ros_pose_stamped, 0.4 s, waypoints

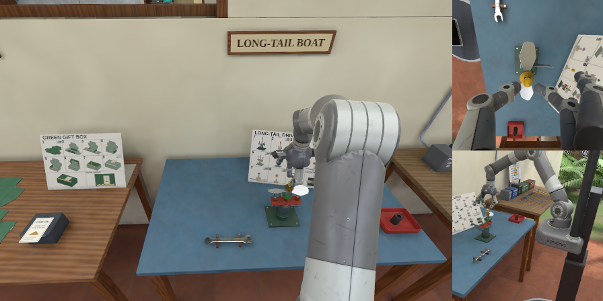R 647 -139 276, 3 -1 -100, 100 1 3, 25, tips 0 -25 175, 30 99 175, 0 23 177, -30 99 175. Base. Camera 26 154 929, 78 -2 -63, -3 -100 0
pose: {position: {x: 0.6473, y: -0.1393, z: 0.2759}, orientation: {x: 0.702, y: 0.712, z: 0.005, w: 0.015}}
gripper: {position: 0.0249}
thumb: {thumb_x: 0.0000, thumb_y: -0.0252, thumb_z: 0.1753}
index: {index_x: 0.0303, index_y: 0.0986, index_z: 0.1747}
middle: {middle_x: 0.0000, middle_y: 0.0230, middle_z: 0.1771}
ring: {ring_x: -0.0303, ring_y: 0.0988, ring_z: 0.1746}
base: {forward: 0.0000, left: 0.0000, turn_left: 0.000}

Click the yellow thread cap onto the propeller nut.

pose: {position: {x: 0.6097, y: -0.1518, z: 0.3305}, orientation: {x: 0.702, y: 0.712, z: 0.004, w: 0.014}}
gripper: {position: 0.0592}
thumb: {thumb_x: 0.0000, thumb_y: -0.0425, thumb_z: 0.1762}
index: {index_x: 0.0303, index_y: 0.1227, index_z: 0.1586}
middle: {middle_x: 0.0000, middle_y: 0.0400, middle_z: 0.1779}
ring: {ring_x: -0.0303, ring_y: 0.1230, ring_z: 0.1585}
